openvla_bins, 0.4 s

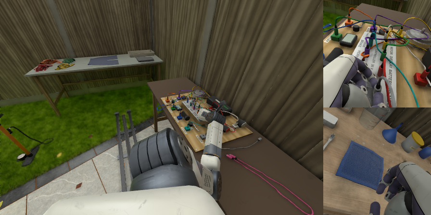R 383 606 -209, 0 81 59, 100 -5 7, 6, tips 18 32 106, 18 62 108, 7 44 74, -10 40 66, -22 39 59. L 327 55 890, 51 25 83, 71 43 -56, 1, tips 19 -35 106, 19 -58 108, 7 -45 63, -10 -43 56, -22 -42 51. Base. Head 85 36. Camera 1431, 0 -81 -59

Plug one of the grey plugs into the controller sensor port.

128 128 128 128 128 128 18 128 128 128 128 128 128 128 128 128 128 128 128 128 128 128 129 128 129 128 155 149 0 128 128 128 128 128 128 128 128 128 128 128 128 128 128 128 128 128 128 128 128
